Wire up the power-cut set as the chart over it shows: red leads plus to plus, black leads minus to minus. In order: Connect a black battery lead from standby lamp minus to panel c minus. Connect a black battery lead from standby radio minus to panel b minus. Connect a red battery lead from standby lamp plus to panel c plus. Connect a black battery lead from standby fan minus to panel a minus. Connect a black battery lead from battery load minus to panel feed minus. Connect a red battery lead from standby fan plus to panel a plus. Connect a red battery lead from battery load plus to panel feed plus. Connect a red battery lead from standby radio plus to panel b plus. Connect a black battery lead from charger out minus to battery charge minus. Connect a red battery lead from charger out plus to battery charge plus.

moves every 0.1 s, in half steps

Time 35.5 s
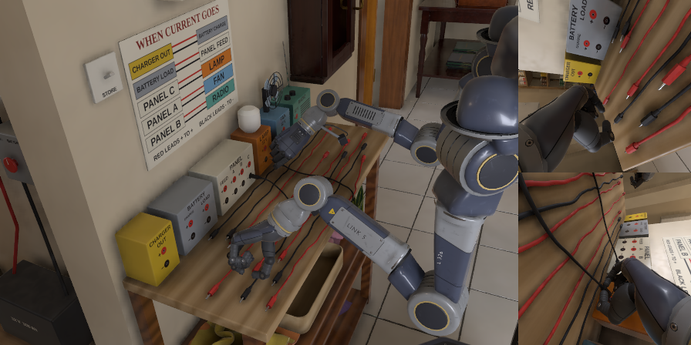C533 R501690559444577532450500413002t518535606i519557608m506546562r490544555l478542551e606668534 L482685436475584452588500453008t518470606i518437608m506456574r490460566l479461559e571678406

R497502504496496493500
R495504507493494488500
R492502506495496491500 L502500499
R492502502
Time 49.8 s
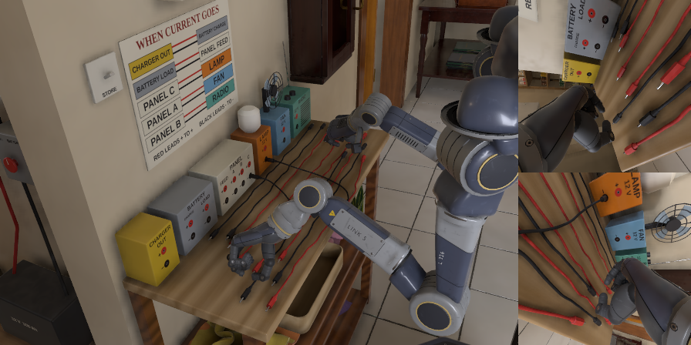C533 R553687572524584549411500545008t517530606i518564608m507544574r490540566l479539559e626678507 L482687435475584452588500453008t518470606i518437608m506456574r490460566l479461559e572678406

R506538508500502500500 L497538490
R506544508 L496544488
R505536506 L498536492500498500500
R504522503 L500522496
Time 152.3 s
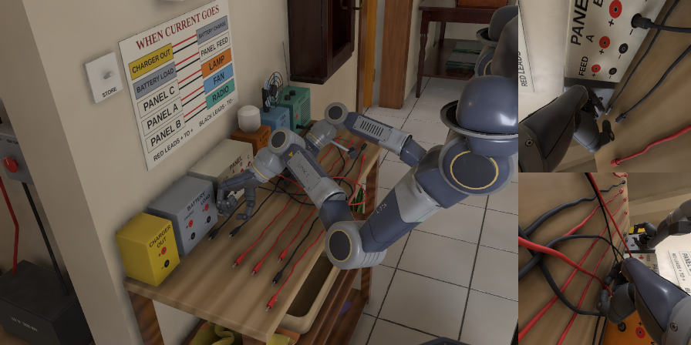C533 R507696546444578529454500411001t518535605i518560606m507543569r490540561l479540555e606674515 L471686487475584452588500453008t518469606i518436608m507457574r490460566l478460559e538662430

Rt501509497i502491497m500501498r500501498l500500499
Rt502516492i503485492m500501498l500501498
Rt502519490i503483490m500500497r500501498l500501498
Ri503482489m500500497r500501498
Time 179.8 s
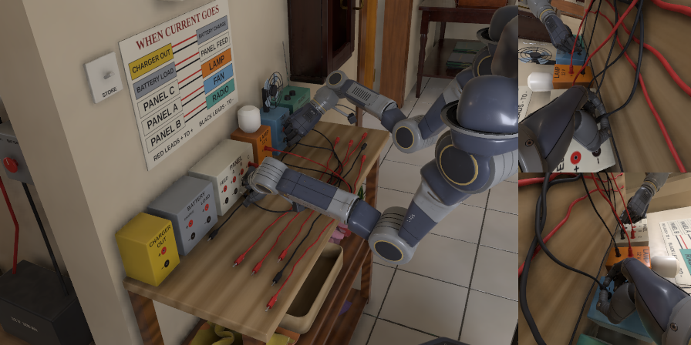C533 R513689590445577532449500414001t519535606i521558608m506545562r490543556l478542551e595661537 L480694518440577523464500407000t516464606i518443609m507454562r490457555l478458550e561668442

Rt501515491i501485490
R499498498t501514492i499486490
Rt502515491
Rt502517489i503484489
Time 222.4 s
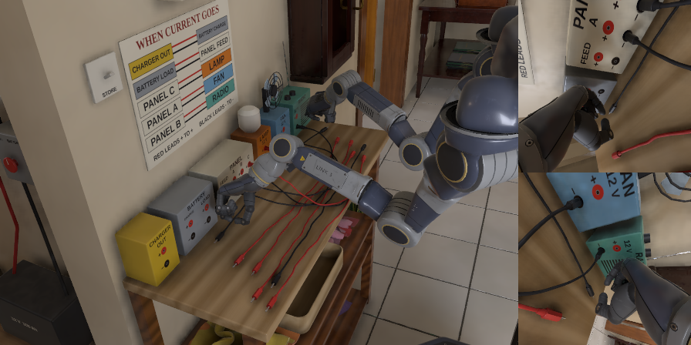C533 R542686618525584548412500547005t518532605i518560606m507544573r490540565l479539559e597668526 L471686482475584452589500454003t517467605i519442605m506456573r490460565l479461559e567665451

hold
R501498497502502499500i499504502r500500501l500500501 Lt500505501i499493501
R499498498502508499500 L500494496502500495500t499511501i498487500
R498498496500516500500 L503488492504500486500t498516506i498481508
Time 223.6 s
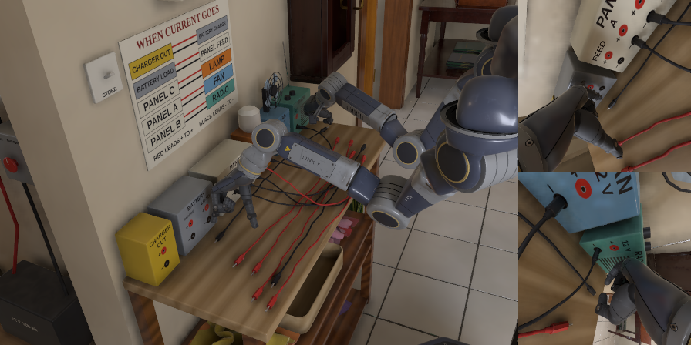C533 R542686617537584540426500568008t517530606i518563608m507544575r490540566l479539560e593665525 L473681480495591458587484454072t515513623i515394623m506456574r490459566l479461559e562658458

hold
hold
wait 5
L501514497
L501526497
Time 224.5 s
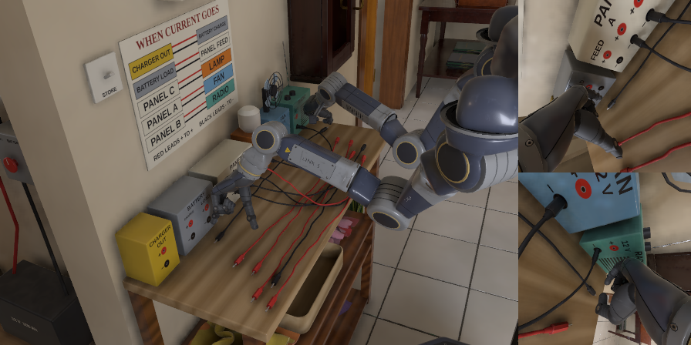C533 R542686617537584540426500568008t517530606i518563608m507544575r490540566l479539560e593665525 L473683480495591458587484454072t515512623i515394624m506456574r490459566l479461559e562659457

L503530496
L503528496
L504526495
L506522495
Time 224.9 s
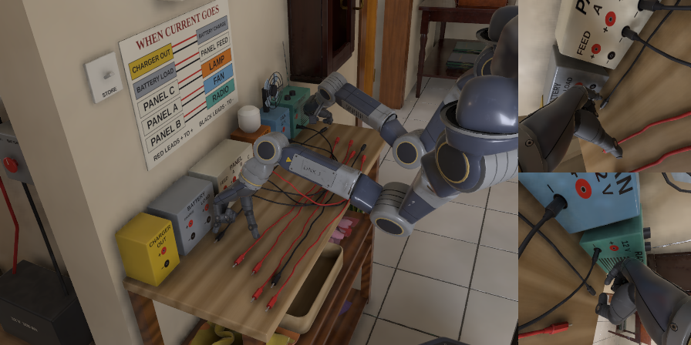C533 R542686617537584540426500568008t517530606i518563608m507544575r490540566l479539560e593665525 L474689480495591458588484454072t515512623i515394624m506456574r490459566l479461559e564661455

L513512491
L522502486
L527498486
L526498484
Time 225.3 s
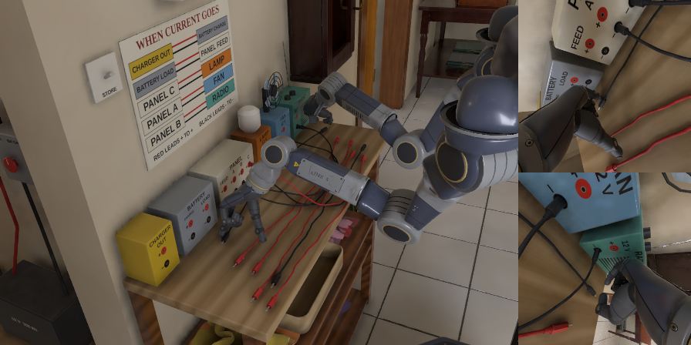C533 R542686617537584540426500568008t517530606i518563608m507544575r490540566l479539560e593665525 L478690478495591458587484454072t515512623i515394623m506456574r490459566l479461559e567664452

L524498485
L522494486
L512476493
L503462496
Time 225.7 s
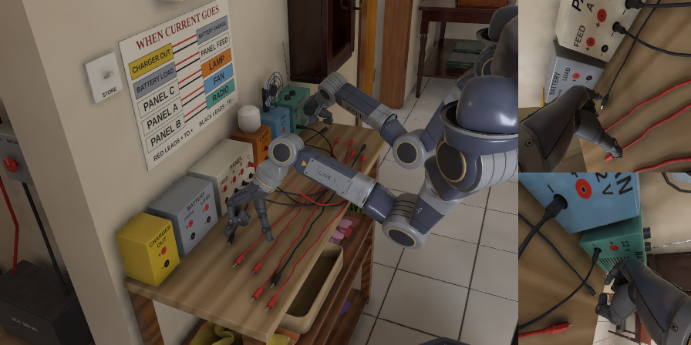C533 R542686617537584540426500568008t517530606i518563608m507544575r490540566l479539560e593665525 L482687476495591458587484454072t515512623i515394623m506456574r490460566l479461559e569666450

L497464499
L497474499
L499486498
hold
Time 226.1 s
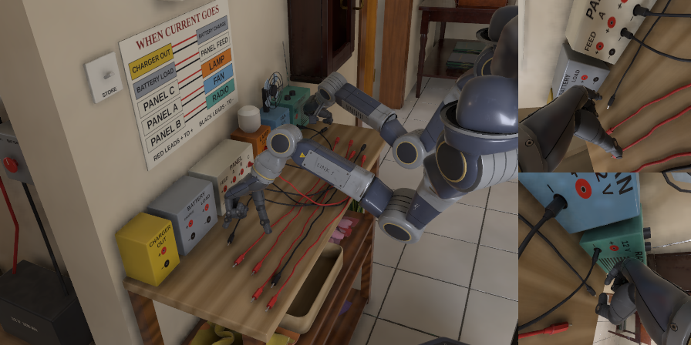C533 R542686617537584540426500568008t517530606i518563608m507544575r490540566l479539560e593665525 L481682476495591458587484454072t515512623i515394623m506456574r490459566l479461559e568664453

L502498499
hold
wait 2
L496500500500500504500t500488502i500508502
L491502505499500507500t500484502i500512502e504498503
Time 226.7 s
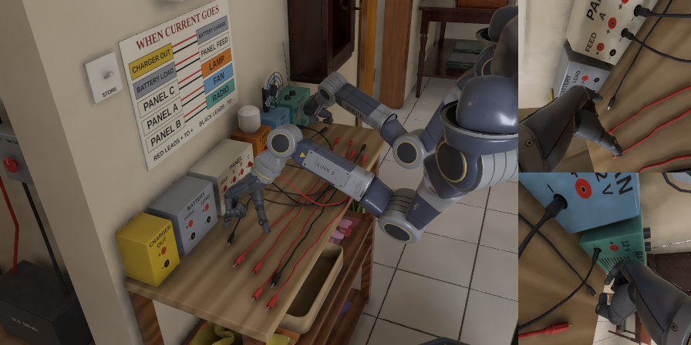C533 R542686617537584540426500568008t517530606i518563608m507544575r490540566l479539560e593665525 L480683476493591458588486454064t515507624i515399625m506456574r490460566l479461559e568664452

L487506509497500511500i500512501
L481506512496498514500t500493500i500512494
L479508511494498514500i500511489
L479508511494500514500t500504499i501513483
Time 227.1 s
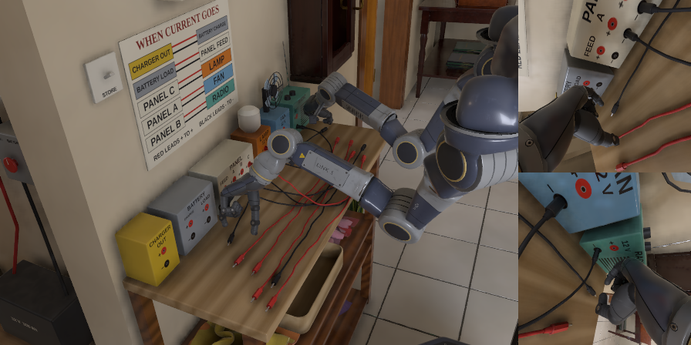C533 R542686617537584540426500568008t517530606i518563608m507544575r490540566l479539560e593665525 L476684479485588454589492456044t515495626i515417617m506456574r490459566l479461559e568664453

L481508512494500514500t500513498i501510488
L481506512496500514500t500512499i501510493
L485504510498500513500i501510498
L491502505498500510500t500501500i501509500
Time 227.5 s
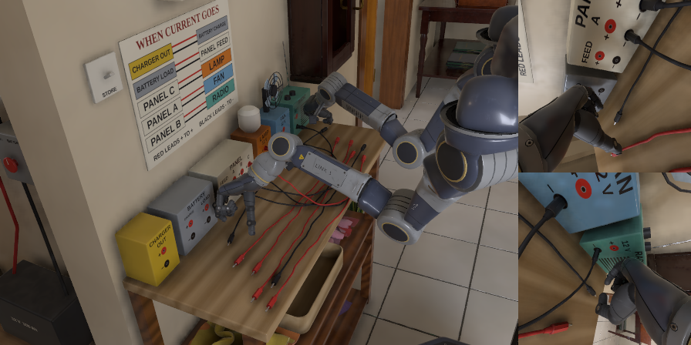C533 R542686617537584540426500568008t517530606i518563608m507544575r490540566l479539560e593665525 L472685482477584452590499456050t515508624i517430608m506456574r490459566l479461559e567664452

L496502502t500488502i500503499m500500499r500500499
Lt500497500i500502500m499500500r500501500
L501498497500500500500t500491499i500504500m499500500
Lt500494497m500500501
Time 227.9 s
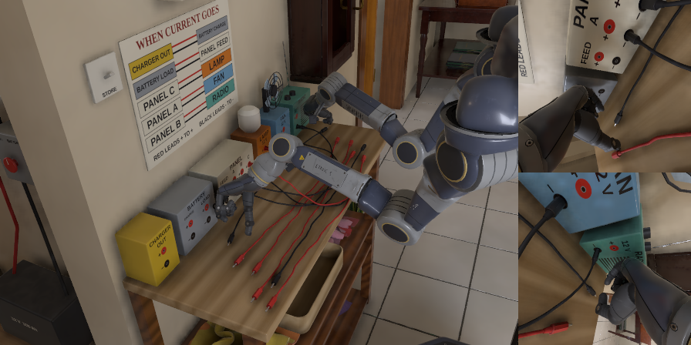C533 R542686617537584540426500568008t517530606i518563608m507544575r490540566l479539560e593665525 L471686482476584451590500456039t515499625i517434608m506457574r490460566l479461559e567664452

Lt500492494
Lt500492490r500499500
Lt501487484i500501500
Lt501488487
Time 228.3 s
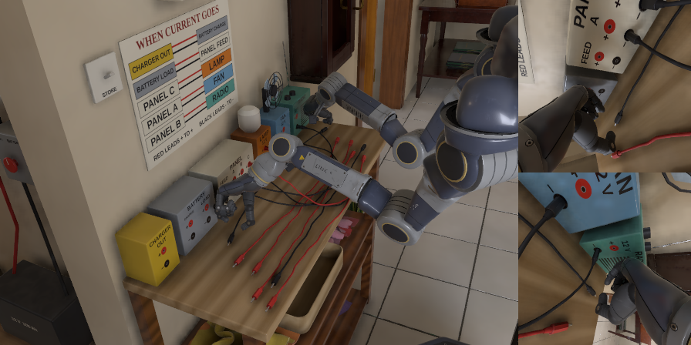C533 R542686617537584540426500568008t517530606i518563608m507544575r490540566l479539560e593665525 L471686482476584451590500456024t516485611i518436608m506457575r490460566l479461559e567664452

Lt501490492
Lt501492498
Lt501489500
Lt500495498i501507497m500500498r500500499l500500499
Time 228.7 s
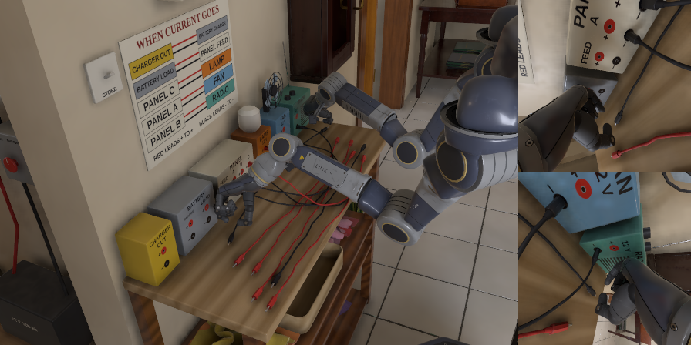C533 R542686617537584540426500568008t517530606i518563608m507544575r490540566l479539560e593665525 L471686482476584451590500456012t517473607i518436608m506457575r490460566l479461559e567664452

Lt501489495i503514493m500500497r500500497l500500497
R502500499 L501502497500498500500t501498500i500499501m500499500r500501500l500500501
R503510501 L500510496500492500500t500501501i499496502m500500501r500500501l500500501
R506522503 L497522495500482500500t500502502i498491504m500500502
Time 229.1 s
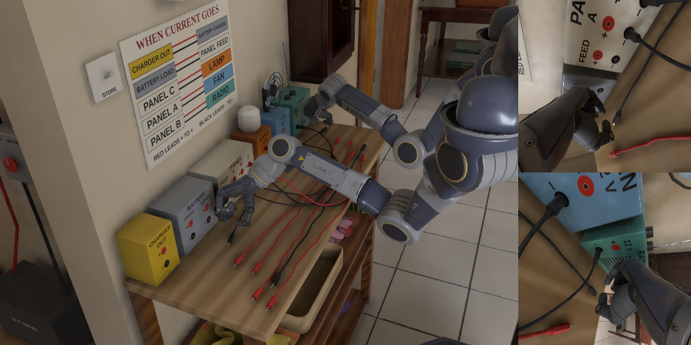C533 R542687617537584540426500568008t517530606i518563608m507544575r490540566l479539560e593665525 L471687482478584450592500460007t517470606i518439607m506456574r490460566l479461559e567664452

R507536505498498501500 L496534493500472500500
R508542507 L495540491500468500500
R507534505 L496534493501478502500
R504518500 L500522496501490502500
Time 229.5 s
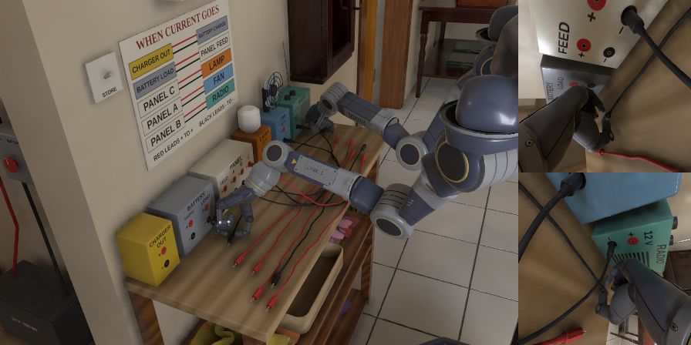C533 R543695619537584540426501567008t517530606i518563608m507544575r490540566l479539560e595667525 L470695481488584447597500478008t517470606i518436608m506457574r490460566l479461559e564662454

R503508496 L503514496
R501504497 L501508497
hold
L501504497499500498500
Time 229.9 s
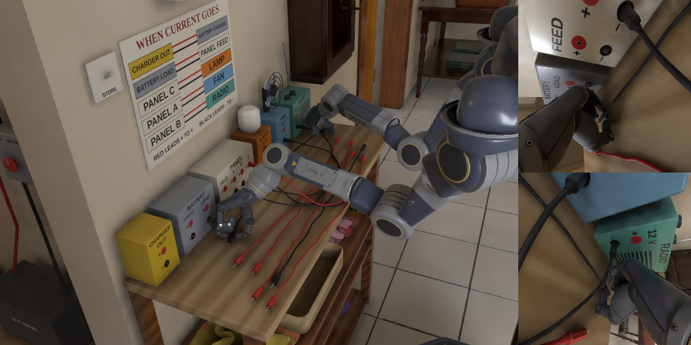C533 R543696618537584540426500567008t517530606i518563607m507544575r490540566l479539560e596667525 L470696480488584447598501478008t517470606i518437607m506457574r490460566l479461559e564662454

hold
hold
Rt500505500i500496501 Lt500495500i500504500
hold
R501502497i500495500 Li500504500
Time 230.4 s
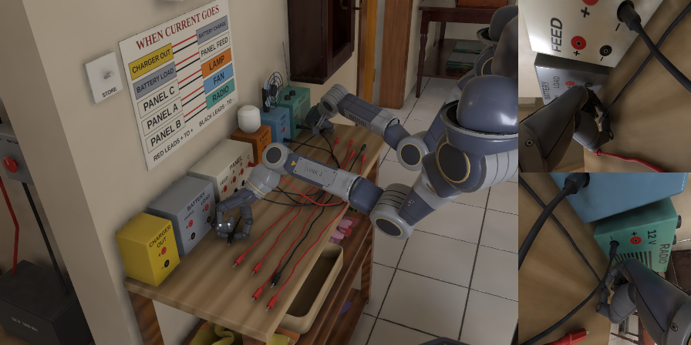C533 R543696619536584540426500567004t517533607i518561608m507544575r490540566l479539560e595667525 L470696480488584447598500478004t517466606i518439607m506457574r490460566l479461559e564661454

Ri501495500 Li500504500
Ri501495500 L504504498i500504501
Rt501501498i501497498m500500499r500500499l500500499 Lt500500499i500502499
R504500498t502509494i502490494m500500497r500500497l500500498 L504502498t502492495i502509495m500500497r500500498l500500498
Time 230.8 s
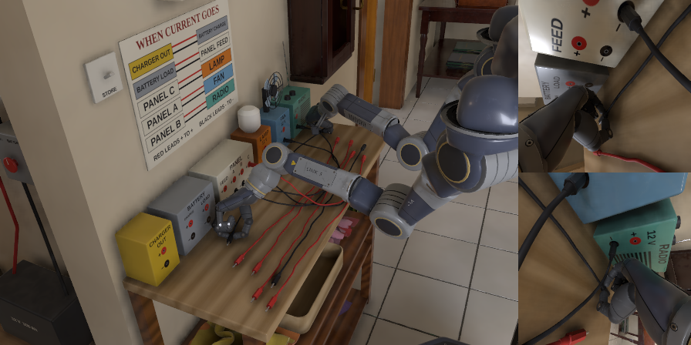C533 R543696619536584540426500567002t517534607i519558608m507544575r490540566l479539560e595667525 L470696481488584447598500478002t517465606i518441608m506457574r490460566l479461559e564661454

R504494498t502517489i503484489l501500497 L504496498t502485490i503515490r500500497
R501482497t502518489i503483489m500500497r500500497 L504484498t502483490i503516490m500500497r500500497l501500497
R501468497t502516491i503485491m500500497r500500497l501501497 L501470497m500500497r500500497
R501460497t501511494i501489494m500500497r500500497 L501462497t501487494i501513494m500500497r500500497l501499498
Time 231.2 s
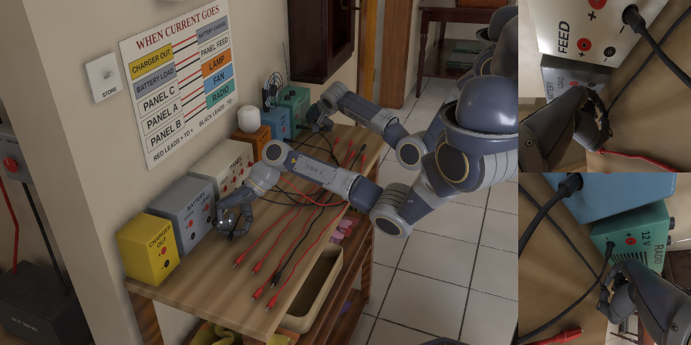C533 R543693619537584540426501567001t518535606i519558608m507544571r490540563l479539556e595667525 L470693480489584447598500478000t518464605i520441607m506457570r490460563l479460556e564661455

R501458497t501509496i501491496m500500497r500500497l500500498 L502458499t501492496i500509496m500500497r500500497l501499498
R501466497i502491495m500500497r500500497l500500498 L502466499m500500497r500500497l500500498
R501482497m500500497l500500498 L501482497m500500497l500500498
Rt501509495m500500497r500501497l500501498 Lm500500497r500499497l500500498
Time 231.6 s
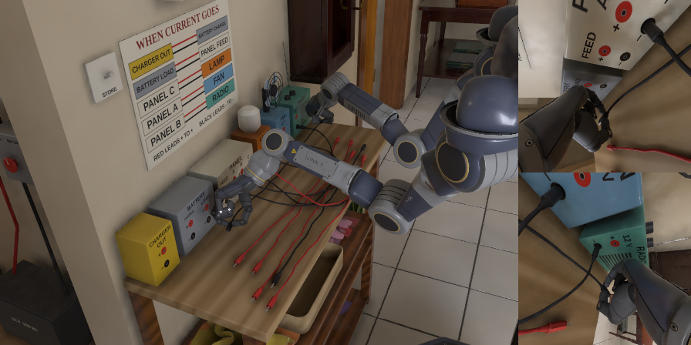C533 R543687618537584540426501567001t518535606i519557608m507544567r490540559l479540554e594665526 L471687481488584447598500478001t517465606i518442608m506456566r490460559l479460554e563660456

hold
Rm500500497l500501498 Lm500499498l500499498
hold
Rm500501498r500501499l500501499 Lm500499498r500499499
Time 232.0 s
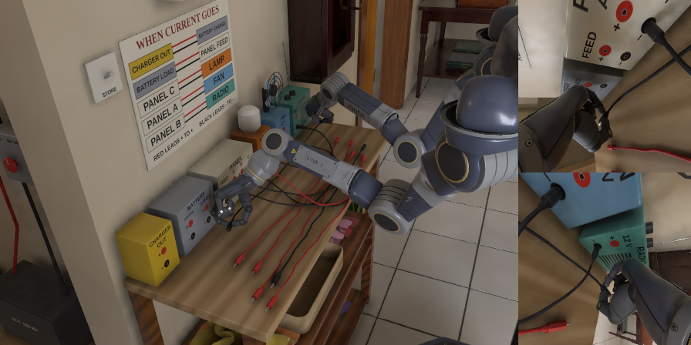C533 R543687618537584540426501567001t518535606i519557608m507544563r490541557l478541551e594665526 L471687480488584447598500478001t517465606i518442608m506456564r490459557l478459551e563660456

hold
hold
Rr499502499 Lr499499499l500499500
hold
hold
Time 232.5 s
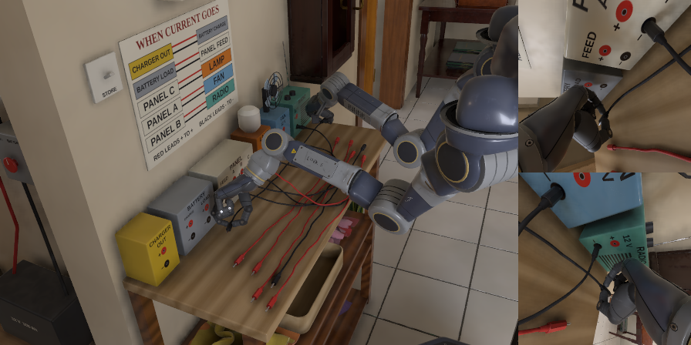C533 R543687618537584540426501567001t518535606i519557608m507545562r490543556l478542551e594665526 L471687480488584447598500478001t517465606i518442608m506455562r490458556l478458551e563660456

R503494489504492498500 L522496500498508501500e520508496
R509490477507484496500 L547492500495518503500
R515486468509476495500 L573488502491526505500
R522484459510472493500 L590486500488528504500
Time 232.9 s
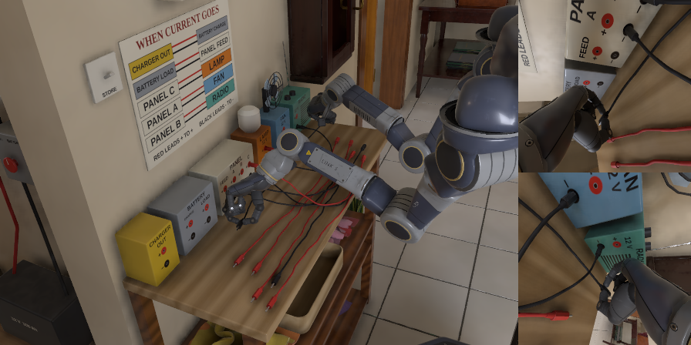C533 R545685615534581547419500558001t518535606i519557608m507545562r490543556l478542551e598669523 L479685481480581445594501467001t517465606i518442608m506455562r490458556l478458551e571665451

R535484455513474491500 L596488490487526505500i502509494r500499500
R549486452515482490500t501510495i501490494 L596490477488518504500t502489495i503511493
R569486450516490492500t501512494i502488493 L596492463490508503500t502487493i503513491
R579486452516496492500t502514493i503487492 L595492453490502503500t502485492i502515490
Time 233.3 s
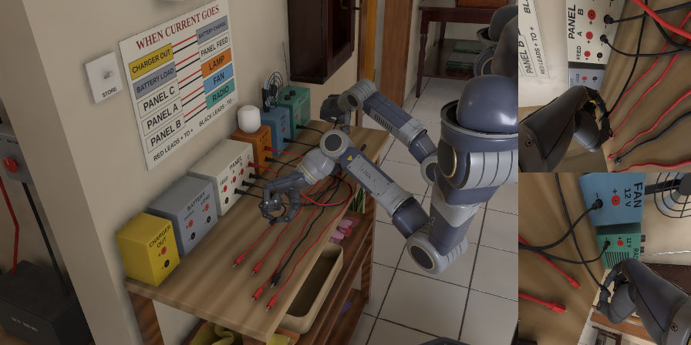C533 R555682605531573561411500546001t518535606i518557608m507545562r490543556l478542551e611675514 L500683477469576443589501454001t518464606i521442608m506455562r490457556l478458551e581673436

R565478452518494491500t502516491i503485490 L593494449490500503500t502484490i501516488
R536468452518488491500t502518489i504483488 L593494449490498503500t503481488i504518487
R489460458514480493500t502520487i504482487 L595494448490498503500
R450454465512472493500t502518489i503483488 L595494448491498505500t501479487i504519487
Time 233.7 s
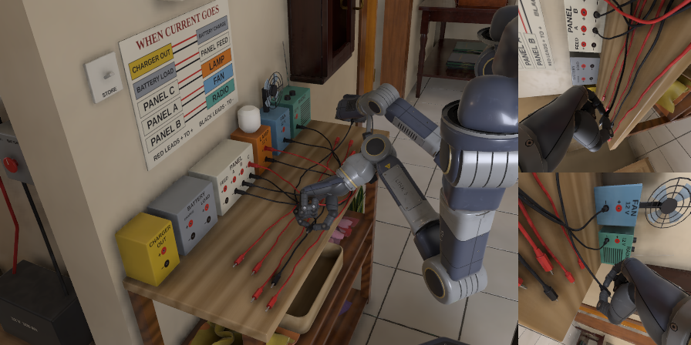C533 R563675596529563572407500537001t518535606i519557608m507545562r490543556l478542551e622678506 L520681466467571438588500453001t520465607i518442607m506455562r490457556l478458551e583677419

R432454461512468496500t502516491i503485490 L593494449491498505500t501479487i504518488
R433460449510468497500t501512494i502488493m500500499r500501499l500501499 L582492455490498503500
R439472435504468500500t501509495i501491495 L534480478490506503500
R442482424500468500500 L478466505489516506500
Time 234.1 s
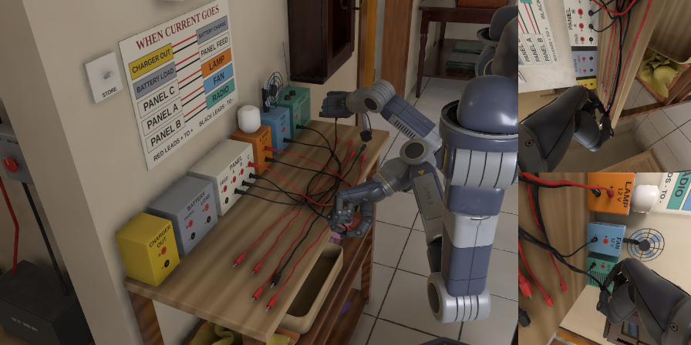C533 R547667586511557581401500514002t518535606i518557608m507545562r490544555l478543550e621677507 L535679458462566435587501450001t520465607i519442607m506455562r490457556l478458551e581678409

R447492420500468500500m500500501l501499500 L439460525489522506500t500481487i504517489
R447496417500468500500 L418462534491524505500t499484490i503514491r500500499l500500499
R448496414500470500500 L411464533494524505500t499482488i503516490
R450494413500470500500 L414466529494526505500t500480487i504518489e510498536
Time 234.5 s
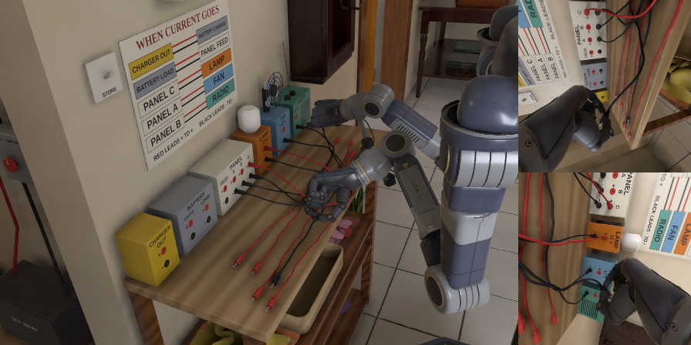C533 R535665568492557582401500490002t518535606i518557608m507545563r490544555l478542550e622678506 L518670464449560438577500436001t520465607i519442607m506455562r490457556l478458550e582678416

R451496415498470501500 L431476518496530505500t500479486i504519488l501500500
R449496416498468501500 L449486511499536503500i504519487
R449496416500468500500 L456490503501538502500
R448494414500470500500 L460492501503538501500
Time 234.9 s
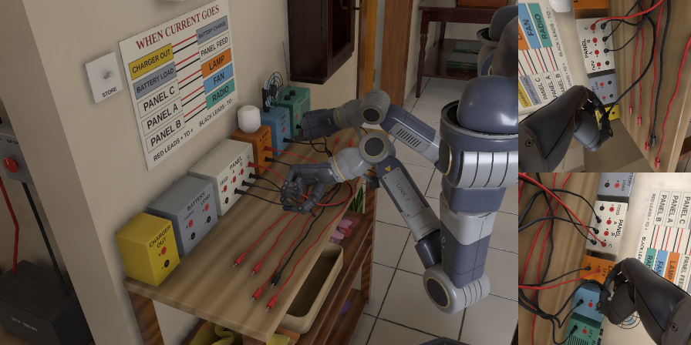C533 R523665549473557577406500467002t518535606i518557608m507545563r490544555l478542550e621678506 L505666468434557451559499420001t518465607i518442608m506455562r490457555l478458550e583678416

R448494414500470500500r500500501 L461494498503538501500
R449496416500468500500 L460496496500538500500
R450496418498468501500 L460496496500538500500
R448496419498470501500t501511494i502489493 L459494499503536501500
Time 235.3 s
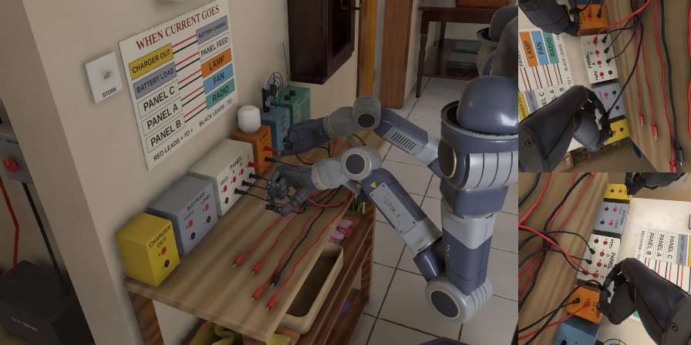C533 R510664530456558569416500446002t518535606i518557608m507545563r490544556l478542550e616677508 L495665468424558471534499406001t518465607i518442608m506455562r490457555l478458550e583678412

R446502422500468500500t502513493i503487492 L459496499500536500500
R445512425500466500500i503488492 L458498497500538500500
R442528436495468496500t501510495i502490494r500500499 L461500498500538500500
R438544447491470491500t502512493i503488492 L463502499500538500500
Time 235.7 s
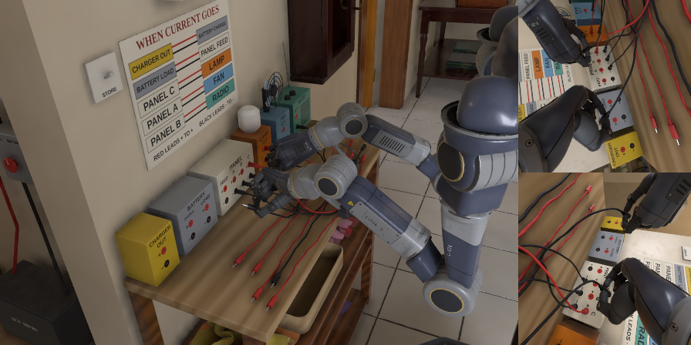C533 R497667514442559556431501427002t518535606i518557608m507545563r490544556l478542550e608675509 L485665469419558493508499400001t518465607i518442608m506455562r490457555l478458550e581678417

R437558461489470488500t502514492i503486491e456484507 L462506502502538499500
R439566473489472488500t502516491i503485490 L462508502502538499500
R441570481488474486500t502518489i504483488 L458514502500538500500
R444568489488478486500t503520488i504482487l500500501 L453522504498536496500t501481488i504518488e435478561
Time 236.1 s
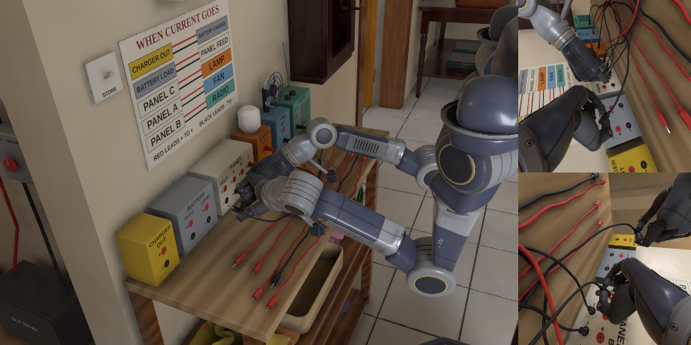C533 R483682506439569539448501415001t518535606i519557608m507545563r490544555l478542550e598671512 L476667470421558516480500402001t518465607i518442608m506455562r490457555l478458550e572675428

R456550498490486489500 L450534508499536494500t501480486i504519486e426472557
R470532507493494490500 L454540511499536494500t501481488i504518488
R482518509494498492500t502520487 L465532507497528495500t501483489i503516489
R490510507497500495500t501516490i503485490 L478522505498520496500t501482488i503518488
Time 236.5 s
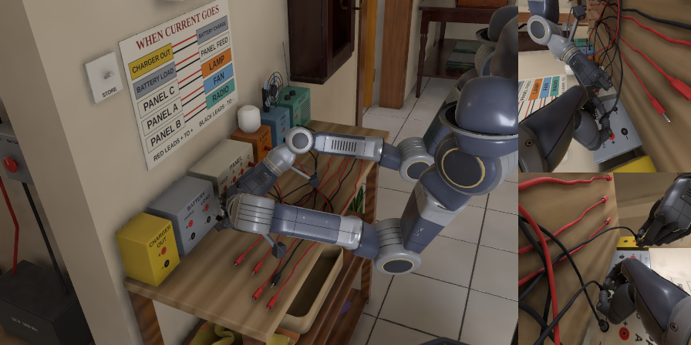C533 R475690506442576530454500411002t518534607i518557608m507545563r490544555l478542551e589666514 L466675473430562534456500410001t518464607i519442608m506455562r490457555l478458550e558670437

Rt501512493i502489493m500501499l500501499 L490512503499510498500i503517488
R501500502t501509495i502491495m500500499 Lt501487492i502513492m500499499
Lt501491495i501510494
Rl501500500
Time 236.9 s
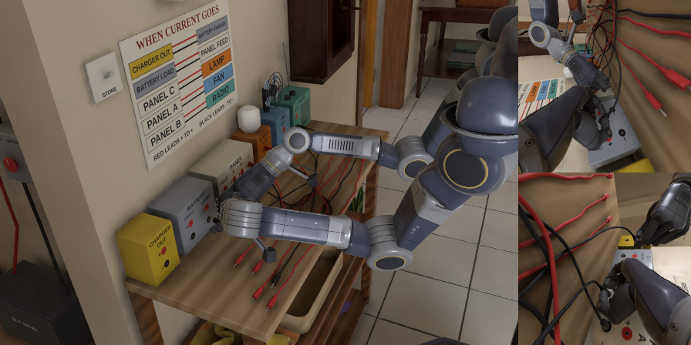C533 R475691507443576530454501411002t518534606i519557608m507545562r490544555l478543550e589666514 L465677473432563537452500412001t517465607i518442608m506454562r490457555l478458550e555668437

Lm500500501
hold
hold
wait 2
L503500501
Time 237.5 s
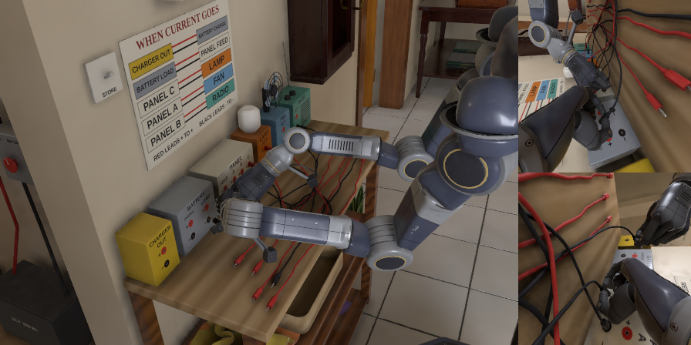C533 R475691507443576530454500411002t518535606i520557608m507545562r490544555l478542550e589666514 L465677473432563537452500412001t517465607i518442608m506454563r490457555l478458550e555668437

R501498502
L503498501
L503498501
hold
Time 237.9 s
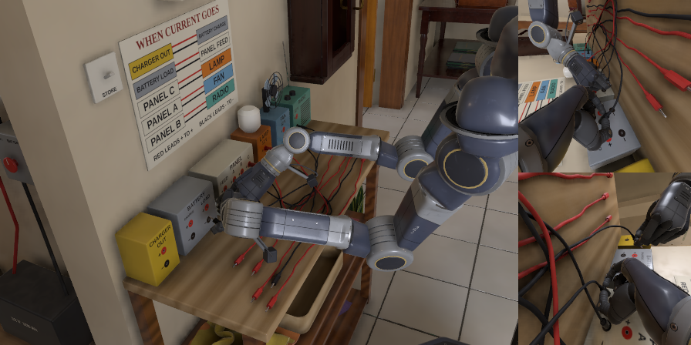C533 R475691507443576530454501411002t518535606i520557608m507545562r490544555l478542550e588666514 L465677473432563537452500412001t517465607i518442608m506454563r490457555l478458550e555669437

hold
hold
R497494504495508494500
R495492507492512489500
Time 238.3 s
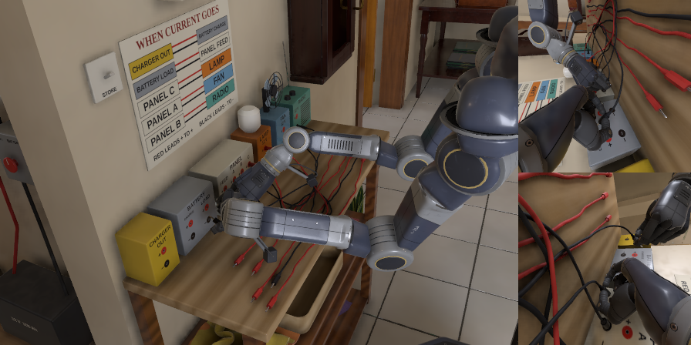C533 R474691508445578530451500413002t518535606i520557608m507545562r490544555l478542550e588665514 L465677473432563537452500412001t517465607i518442608m506454563r490457555l478458550e555669437

R492494506495508491500
R492500502498504496500
R494502501
R494500501
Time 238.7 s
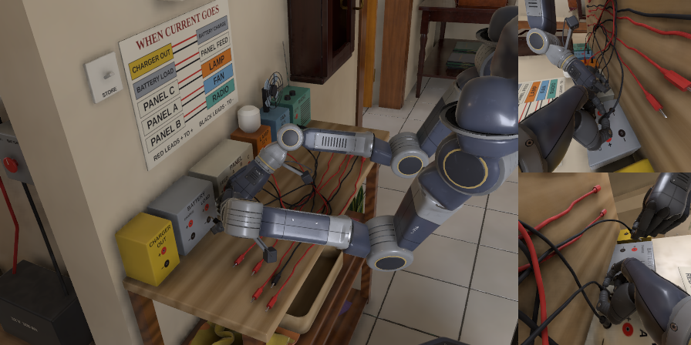C533 R473691509450581530448500415002t518535606i520557608m507545562r490544555l478542550e584663514 L465677473432563537452500412001t517465607i518442608m506454563r490457555l478458550e555669437

hold
R496496502t501511494i501489493m500500501r500500501l500499501
R496494502502500504500t501513493i501488492
R501490502503500505500
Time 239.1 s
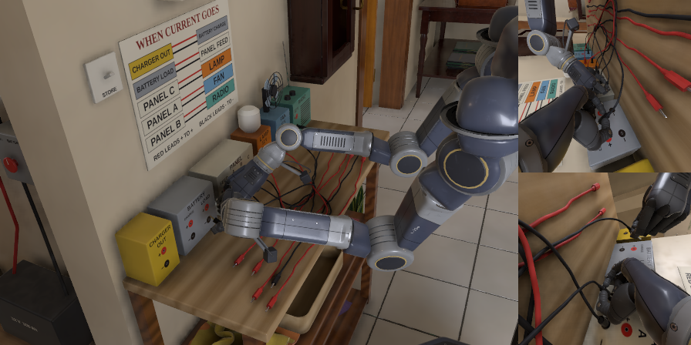C533 R472691509449581531448500415001t518534606i520557608m507545562r490544556l478542551e584663514 L465677473432563537452500412001t517465607i518442608m506454563r490457555l478458550e555669437

R501488502504500507500
R500490500505500504500t501515492i498487491
R499492498504498503500t502517490i498485489
R497494499t503519489i499484488
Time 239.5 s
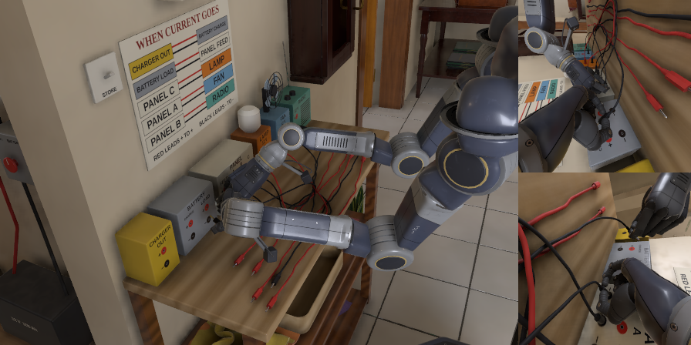C533 R472689509447578533448500414001t518534607i521556608m507545563r490544556l478541551e585663514 L465677473432563537452500412001t517465607i518442608m506454563r490457555l478458550e555669437

Rt504520487i502483487
hold
Rt503521486i504483489
hold
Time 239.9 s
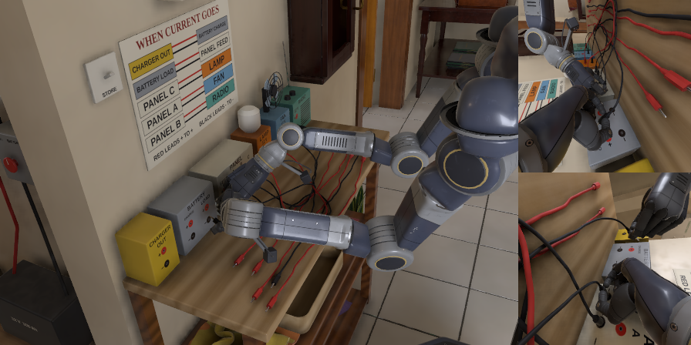C533 R471689509447578532449501414002t519534607i519556607m507545563r490544556l478541551e584663514 L465677473432563537452500412001t517465607i518442608m506454563r490457555l478458550e555669437

hold
R499496503506502511500
R497498504509502518500
R494498505511502521500
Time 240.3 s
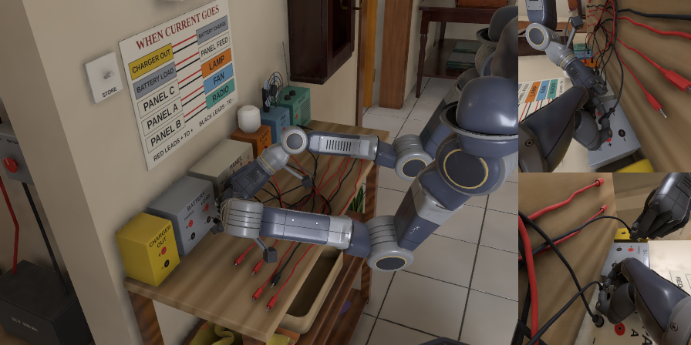C533 R471689509441572536448500415002t519534607i519556607m507545563r490544556l478541551e587665514 L465677473432563537452500412001t517465607i518442608m506454563r490457555l478458550e555669437

R491496509513502520500
R490496512
R485496515503500505500
R483498516
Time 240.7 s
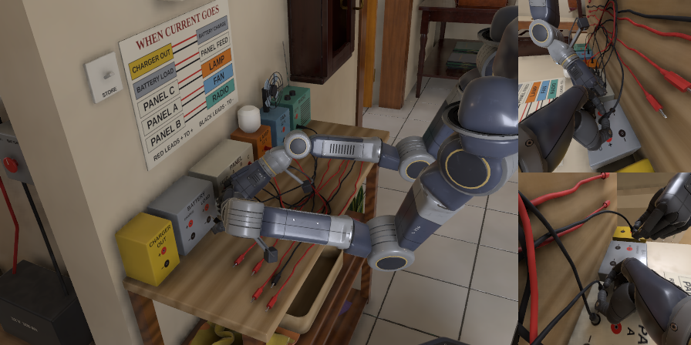C533 R469688510436566539448500415001t521534607i519556607m507545563r490544556l478541551e589666514 L465677473432563537452500412001t517465607i518442608m506454563r490457555l478458550e555668437

R485500515
R485500515
Rt499521486i503484491
hold
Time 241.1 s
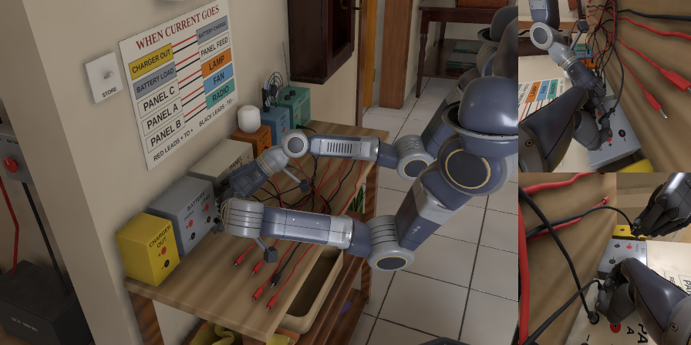C533 R468687511436566539448500415001t520534607i519556606m507545563r490544556l478541551e587665514 L465677473432563537452500412001t517465607i518442608m506454563r490457555l478458550e555668437

hold
R497504506
R499504503
hold
